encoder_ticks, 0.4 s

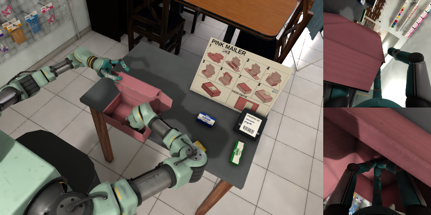R joints 75 32 -95 102 -133 63 61, 532 -45 817, 28 39 -88, -96 9 -27, 4, tips 0 -11 146, 7 4 144, -9 6 147. L joints 55 28 -46 62 -65 82 -49, 600 65 1004, 2 -100 -1, 85 1 52, 55, tips 0 37 146, 29 -15 146, -32 -18 146. Torso joints 343. Base. Camera 30 -412 1753, 55 26 -80, 51 -86 7
2898,2414,971,3208,538,2760,2741,4,0,-11,146,7,4,144,-9,6,147,2678,2370,1528,2752,1310,2986,1495,55,0,37,146,29,-15,146,-32,-18,146,343,0,0,2048

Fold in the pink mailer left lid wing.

2884,2410,965,3193,537,2751,2738,31,0,-11,147,44,22,154,-9,6,147,2677,2354,1525,2680,1327,2996,1543,58,0,37,147,38,-15,147,-25,-24,145,343,0,0,2048
